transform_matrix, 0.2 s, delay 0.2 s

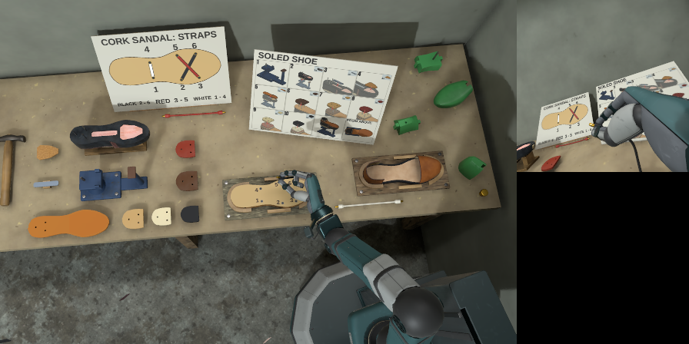R 192 -526 186, 66 -68 -33, -58 -73 36, 0, tips 15 36 124, 16 56 125, 6 45 63. Base. Camera 382 -213 1482, -10 -26 -96, -94 33 0
matrix: 0.486 -0.578 0.656 0.192 0.041 -0.734 -0.677 -0.526 0.873 0.356 -0.333 0.186; gripper: 0.000; thumb: 0.015 0.036 0.124; index: 0.016 0.056 0.125; middle: 0.006 0.045 0.063
base: 0.000 0.000 0.000

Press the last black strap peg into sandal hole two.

matrix: 0.712 -0.412 0.569 0.209 0.040 -0.785 -0.618 -0.521 0.701 0.462 -0.543 0.173; thumb: 0.021 0.069 0.107; index: 0.022 0.024 0.107
